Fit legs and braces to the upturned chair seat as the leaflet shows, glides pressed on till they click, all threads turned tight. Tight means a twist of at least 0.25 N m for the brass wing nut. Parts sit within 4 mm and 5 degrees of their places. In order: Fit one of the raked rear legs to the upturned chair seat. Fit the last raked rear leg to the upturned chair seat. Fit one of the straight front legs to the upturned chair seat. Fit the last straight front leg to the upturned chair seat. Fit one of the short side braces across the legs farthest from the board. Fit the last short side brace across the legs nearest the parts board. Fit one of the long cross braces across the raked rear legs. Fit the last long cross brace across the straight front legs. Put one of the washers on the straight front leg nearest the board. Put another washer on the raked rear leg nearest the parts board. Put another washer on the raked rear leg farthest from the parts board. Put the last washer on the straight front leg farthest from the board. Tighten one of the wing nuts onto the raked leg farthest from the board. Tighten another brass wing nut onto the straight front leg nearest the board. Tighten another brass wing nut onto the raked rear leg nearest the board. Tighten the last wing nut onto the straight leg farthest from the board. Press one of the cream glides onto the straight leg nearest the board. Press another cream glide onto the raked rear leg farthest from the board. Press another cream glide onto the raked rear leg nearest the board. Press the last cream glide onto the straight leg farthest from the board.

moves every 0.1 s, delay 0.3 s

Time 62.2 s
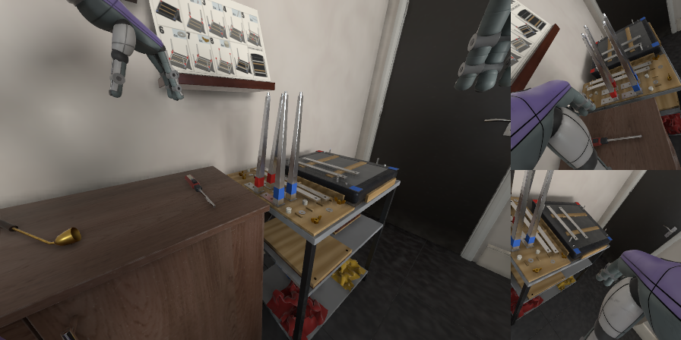C521 R555492293500600500552500585096t515488623i521606624m504606625r487607622e586489231 L450493341500600500448500415096t515512623i521394624m504394625r487393622e400492278 E531521

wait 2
B500498502
B500497505
B501495507
B501494509
B501492511
B501490513
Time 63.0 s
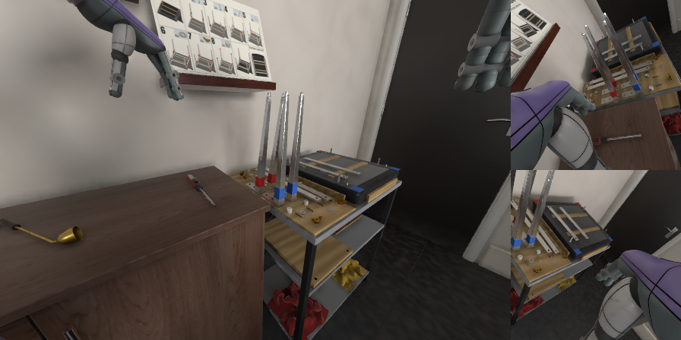C521 R555492293500600500552500585096t515488623i521606624m504606625r487607622e586489231 L450493341500600500448500415096t515512623i521394624m504394625r487393622e400492278 E531521

B501488515
B502487517
B502486520
B502485522
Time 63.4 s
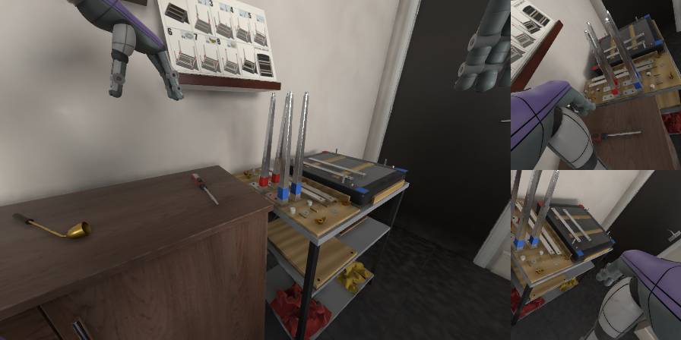C521 R555492293500600500552500585096t515488623i521606624m504606625r487607622e586489231 L450493341500600500448500415096t515512623i521394624m504394625r487393622e400492279 E531521

B502483524
B503481525
B503480528
B503478530
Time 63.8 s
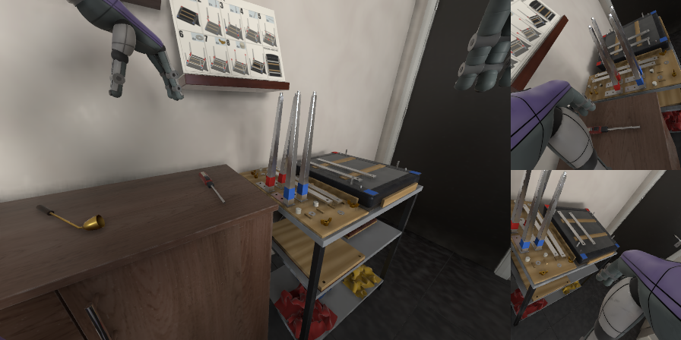C521 R555492293500600500552500585096t515488623i521606624m504606625r487607622e586489231 L450493341500600500448500415096t515512623i521394624m504394625r487393622e400492279 E531521

B503477531
B503476533
B504475536
B504473537
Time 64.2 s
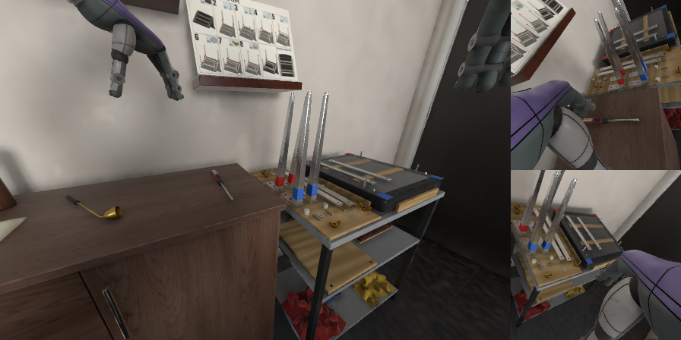C521 R555492293500600500552500585096t515488623i521606624m504606625r487607622e586489231 L450493341500600500448500415096t515512623i521394624m504394625r487393622e400492279 E531521

B504472539
B504471541
B505470541
B505468543
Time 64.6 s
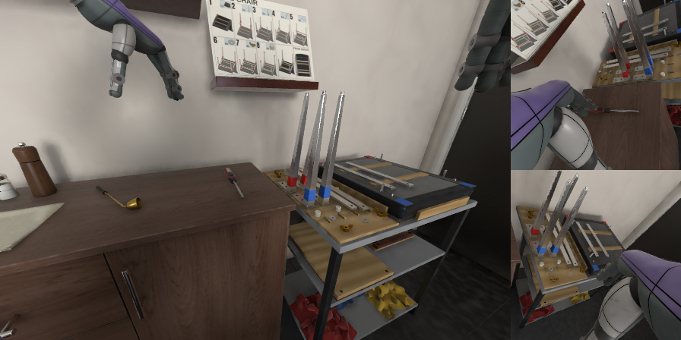C521 R555492293500600500552500585096t515488623i521606624m504606625r487607622e586489230 L450493341500600500448500415096t515512623i521394624m504394625r487393622e400492280 E531521

B505467545
B505466547
B505466548
B506465549
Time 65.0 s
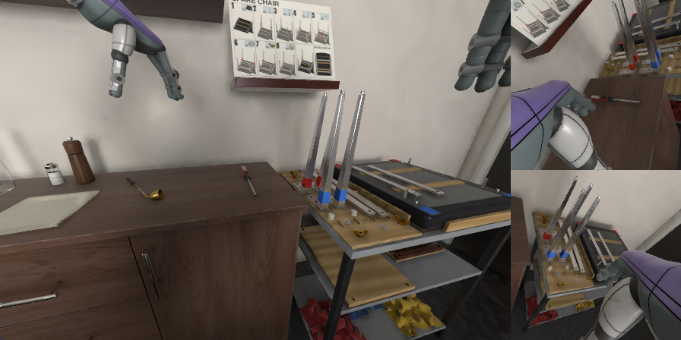C521 R555492293500600500552500585096t515488623i521606624m504606625r487607622e585489230 L450493341500600500448500415096t515512623i521394624m504394625r487393622e399492280 E531521

B506464549
B506463551
B506462552
B506462553
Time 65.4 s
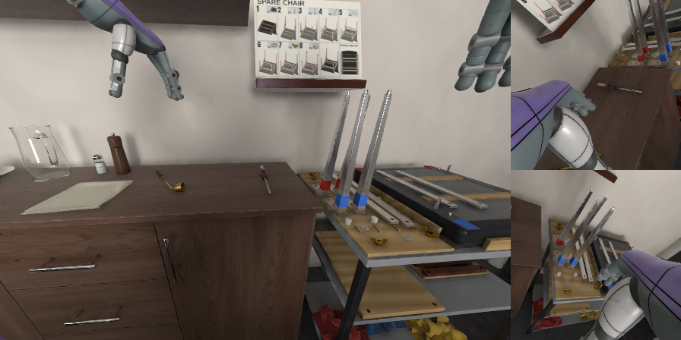C521 R555492293500600500552500585096t515488623i521606624m504606625r487607622e585489230 L450493341500600500448500415096t515512623i521394624m504394625r487393622e399492280 E531521

B506462553
B506461555
B507460556
B507459556
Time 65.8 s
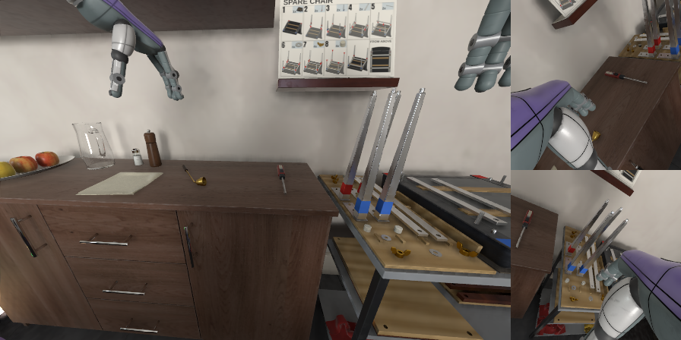C521 R555492293500600500552500585096t515488623i521606624m504606625r487607622e585489230 L450493341500600500448500415096t515512623i521394624m504394625r487393622e399492281 E531521

B507458558
B506458558
B507458559
B507458558
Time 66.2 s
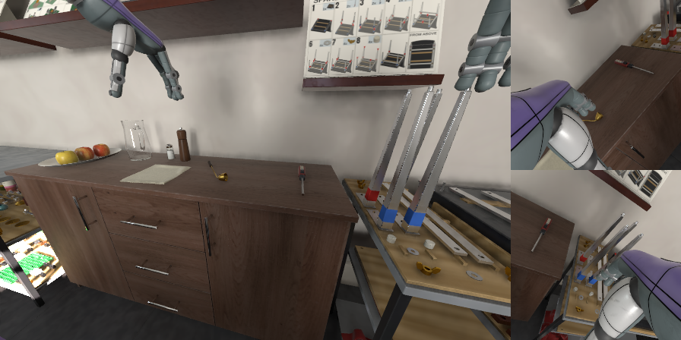C521 R555492293500600500552500585096t515488623i521606624m504606625r487607622e585489230 L450493341500600500448500415096t515512623i521394624m504394625r487393622e399492281 E531521

B507458558
B507457559
B507458558
B507458559
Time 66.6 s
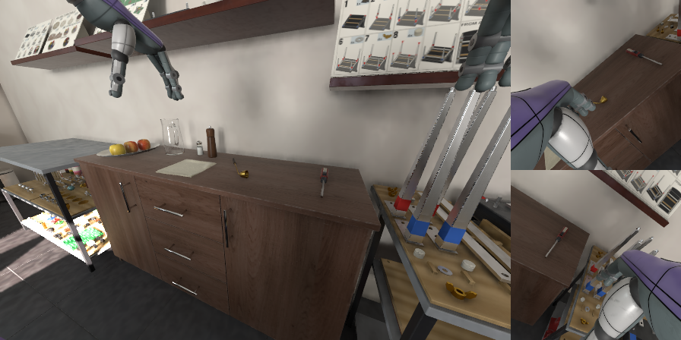C521 R555492293500600500552500585096t515488623i521606624m504606625r487607622e585489230 L450493341500600500448500415096t515512623i521394624m504394625r487393622e400492281 E531521

B507458558
B507458559
B507457559
B507458559
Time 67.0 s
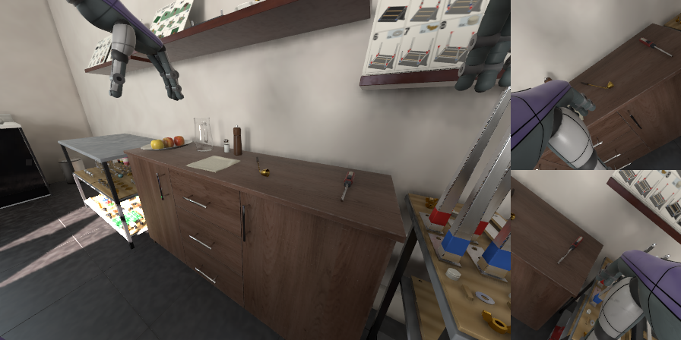C521 R555492293500600500552500585096t515488623i521606624m504606625r487607622e585489230 L450493341500600500448500415096t515512623i521394624m504394625r487393622e399492281 E531521

B507458558
B507459556
B507459557
B507459557
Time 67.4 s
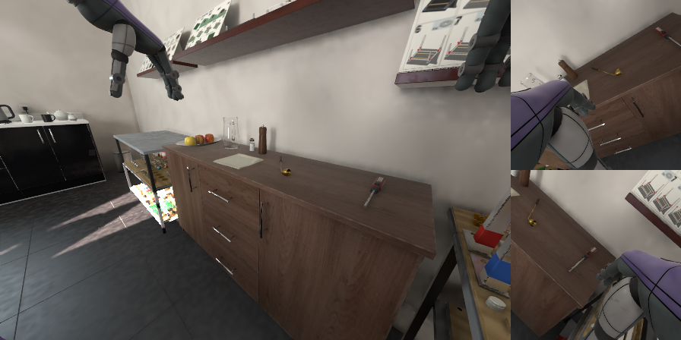C521 R555492293500600500552500585096t515488623i521606624m504606625r487607622e585489230 L450493341500600500448500415096t515512623i521394624m504394625r487393622e399492281 E531521

B506461554
B506461553
B506462552
B506463552
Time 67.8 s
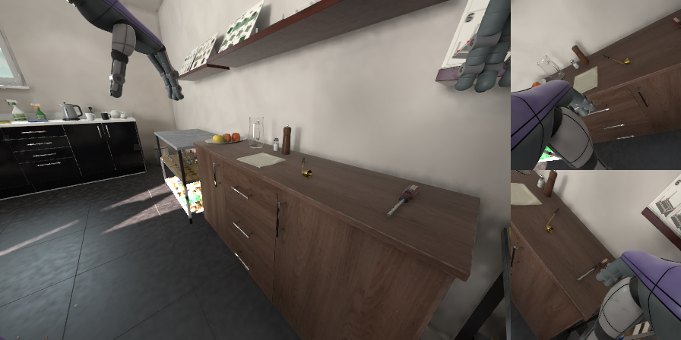C521 R555492293500600500552500585096t515488623i521606624m504606625r487607622e585489230 L450493341500600500448500415096t515512623i521394624m504394625r487393622e399492281 E531521

B506464551
B506464551
B505464549
B505465548
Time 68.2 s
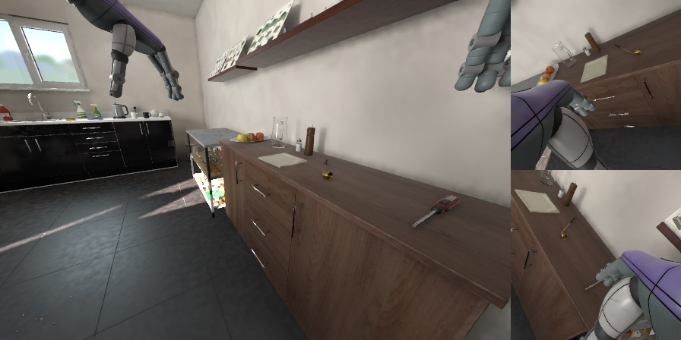C521 R555492293500600500552500585096t515488623i521606624m504606625r487607622e585489230 L450493341500600500448500415096t515512623i521394624m504394625r487393622e399492280 E531521

B505466547
B505467546
B505468544
B505470541
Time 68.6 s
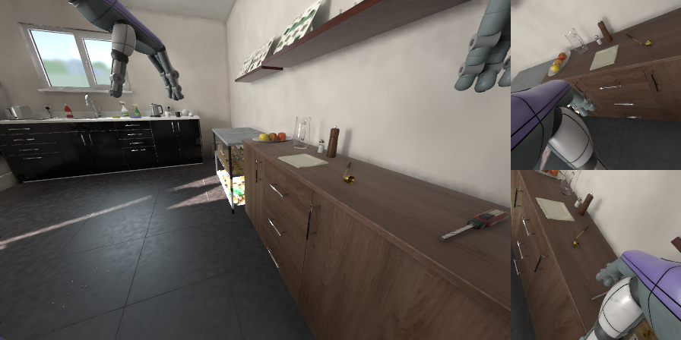C521 R555492293500600500552500585096t515488623i521606624m504606625r487607622e585489230 L450493341500600500448500415096t515512623i521394624m504394625r487393622e399492280 E531521

B504472539
B504472539
B504473538
B504474536
